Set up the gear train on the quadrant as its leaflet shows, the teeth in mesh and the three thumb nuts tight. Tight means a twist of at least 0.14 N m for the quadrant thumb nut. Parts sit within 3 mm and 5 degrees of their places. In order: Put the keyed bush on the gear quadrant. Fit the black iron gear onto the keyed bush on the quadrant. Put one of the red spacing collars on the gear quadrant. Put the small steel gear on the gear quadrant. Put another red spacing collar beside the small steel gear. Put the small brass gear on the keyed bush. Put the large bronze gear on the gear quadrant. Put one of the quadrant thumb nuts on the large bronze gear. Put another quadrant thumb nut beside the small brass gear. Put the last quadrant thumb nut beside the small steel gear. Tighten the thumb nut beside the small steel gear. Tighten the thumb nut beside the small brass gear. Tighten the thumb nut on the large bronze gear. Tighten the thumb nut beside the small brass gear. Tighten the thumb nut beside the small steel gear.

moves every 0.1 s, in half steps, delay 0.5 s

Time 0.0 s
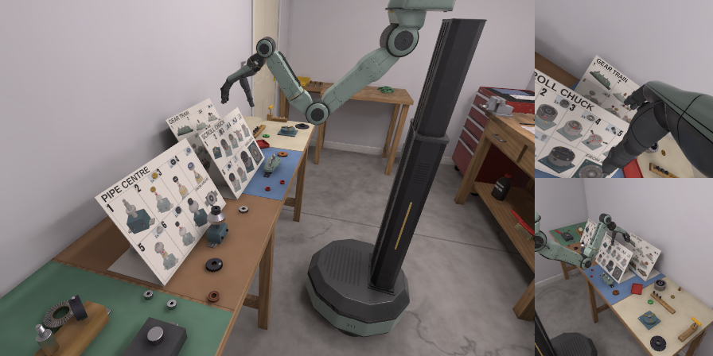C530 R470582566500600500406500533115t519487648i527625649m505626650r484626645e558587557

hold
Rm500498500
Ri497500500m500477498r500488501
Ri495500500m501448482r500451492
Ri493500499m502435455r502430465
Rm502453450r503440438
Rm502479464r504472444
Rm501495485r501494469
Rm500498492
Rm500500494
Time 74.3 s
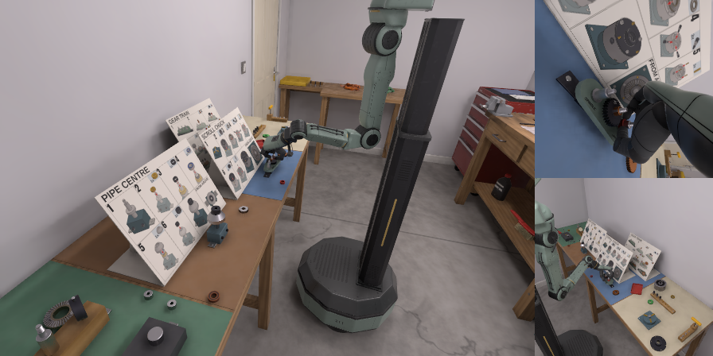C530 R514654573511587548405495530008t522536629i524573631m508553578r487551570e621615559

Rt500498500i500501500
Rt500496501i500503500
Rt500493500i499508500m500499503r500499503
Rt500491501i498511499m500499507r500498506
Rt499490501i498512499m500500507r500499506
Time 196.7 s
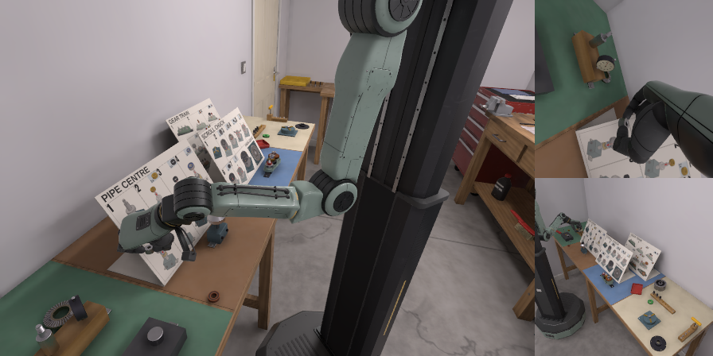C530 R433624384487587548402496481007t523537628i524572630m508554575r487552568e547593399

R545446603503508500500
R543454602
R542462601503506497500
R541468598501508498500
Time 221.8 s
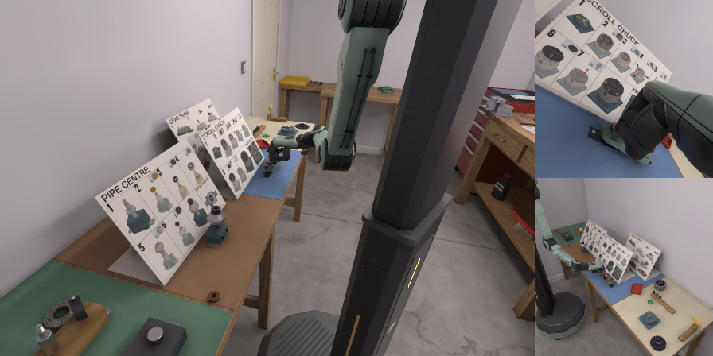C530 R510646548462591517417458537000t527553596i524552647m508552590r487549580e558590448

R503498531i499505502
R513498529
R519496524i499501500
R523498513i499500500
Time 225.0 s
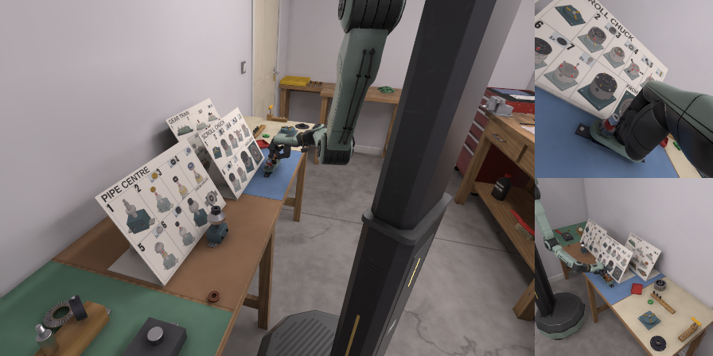C530 R513646555461591518417458537000t527553597i522563651m508552590r487549580e558588455

Ri499501501
R497502497
R493500489
R486500486
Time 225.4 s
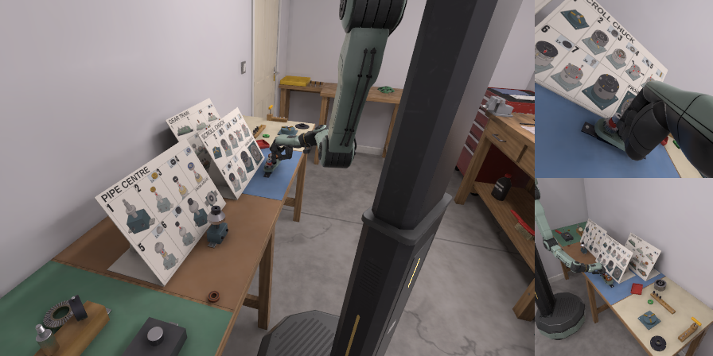C530 R514646552461591517417458537000t527553597i524554647m508552590r487549580e558589451

R480500486i499502500
R476500491
R475500503i499503501
R477498512i499503501
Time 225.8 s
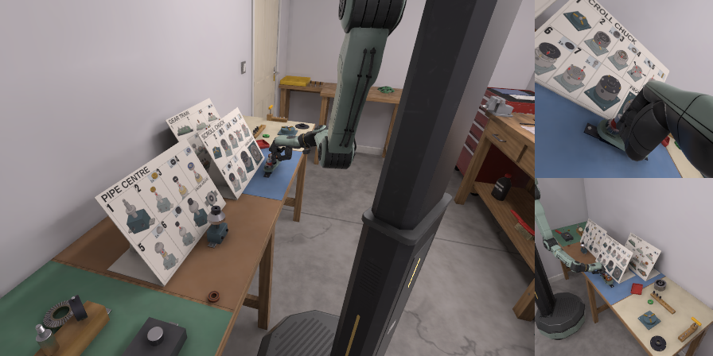C530 R513646550461591517417458537000t527552597i524555648m508552590r487549580e558590450

R482498519i499506502
R487500525i499505502
R496498530
R506498533i499505502
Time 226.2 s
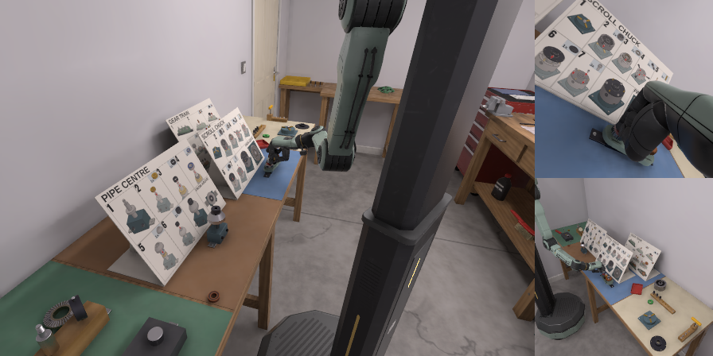C530 R510646548462591517417458537000t527551597i524553647m508552590r487549580e558590448

R516498528
R522498521
R524500509i500498499
R520498504i500496499
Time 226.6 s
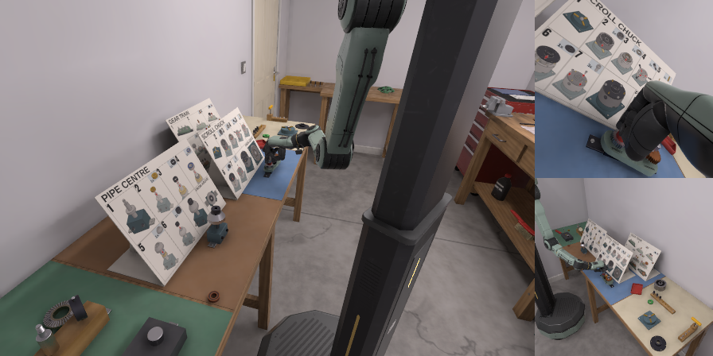C530 R505646551461591517417458537000t527553597i523559649m508552590r487549580e557589451

R511500499
R505502497i500496499
Ri500495498
R504500495i501494498
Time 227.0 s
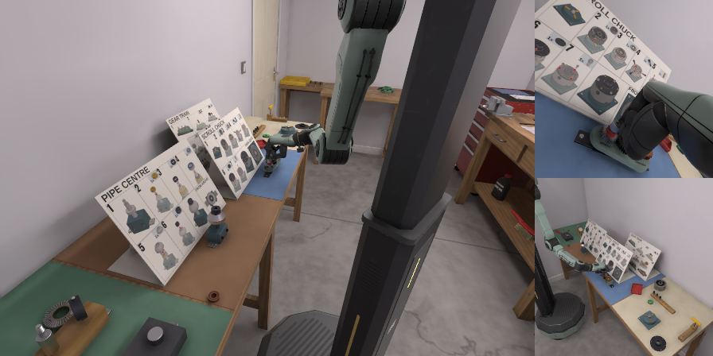C530 R508646556461591517417458537000t527553597i522562650m508552590r487549580e557588455

Ri501495498
Ri501492497
Ri501491497
hold
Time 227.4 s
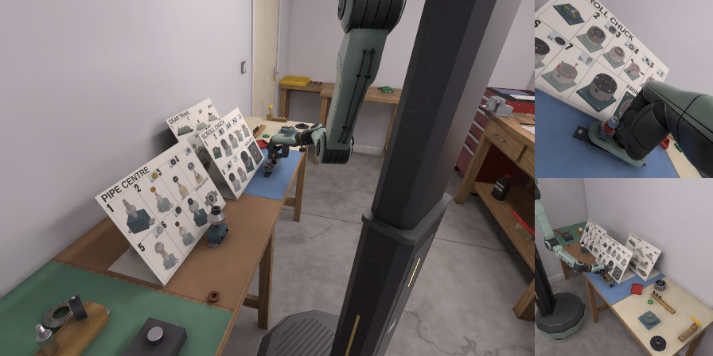C530 R510646556461591517417458537000t527553597i522561650m508552590r487549580e558588456

R501500496i501494498
Ri501494498
Ri501494498
R504500493
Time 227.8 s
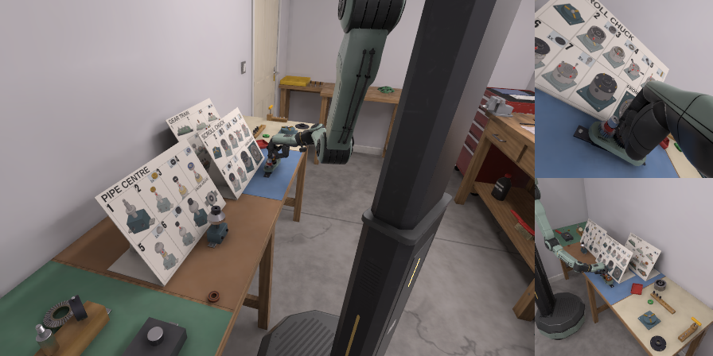C530 R511646556461591517417458537000t527553597i523560650m508552590r487549580e558588456

R508502491
R510502488
R509500486
R506500487
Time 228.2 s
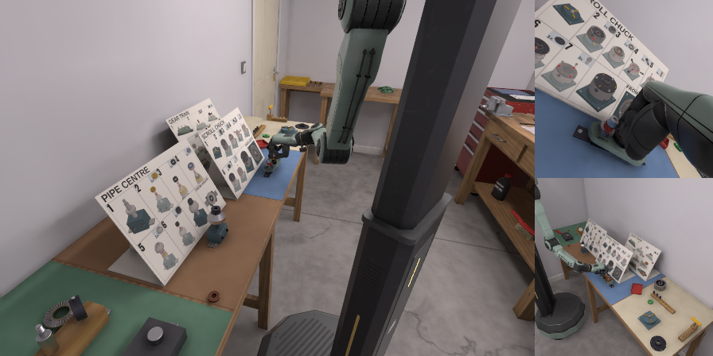C530 R511646556461591517417458537000t527553597i523558649m508552590r487549580e558588456

R504502485
R501502486i500498499
R500502484
R497500482i500498499
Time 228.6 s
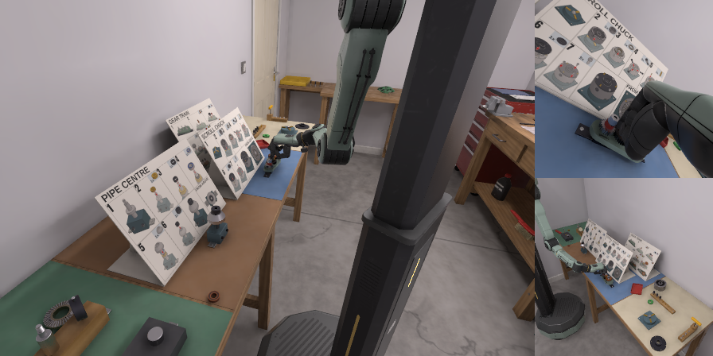C530 R512646555461591518417458537000t527553597i523556649m508552590r487549580e558588455

R495500481
R493500484
R492500488
R494500492
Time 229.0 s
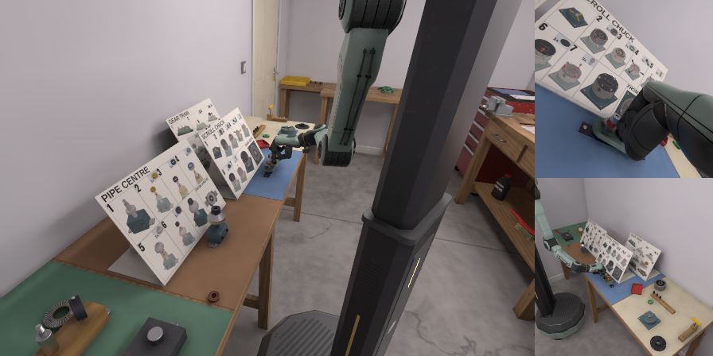C530 R514646553462591518417458537000t527552597i524555648m508552590r487549580e559589452

R492502494
R491500495i500501500
R488500496
R487500497
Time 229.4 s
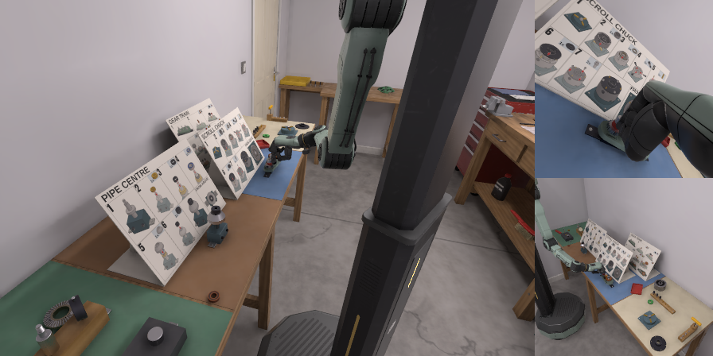C530 R513646550461591517417458537000t527552597i524554648m508552590r487549580e558590450

R486500499i499505502
R485500503i499506502
R487500507
R490498510i499505502
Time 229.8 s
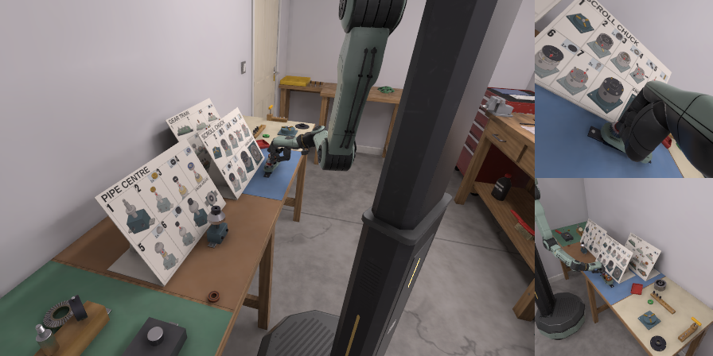C530 R512646549461591517417458537000t527551597i524553647m508552590r487549580e558590448

R490498512
R490498515
R492498516i498509503
R493498518
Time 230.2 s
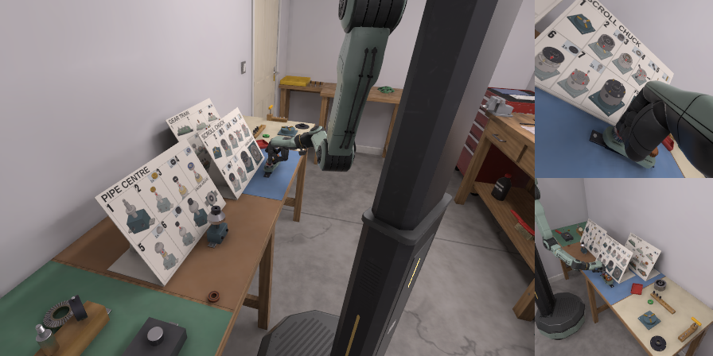C530 R509646548461591517417458537000t527552597i524553647m508552590r487549580e557590448

R495498522i497512504
R498498524i497515505
R499498527i496517507
R503498531i496519508
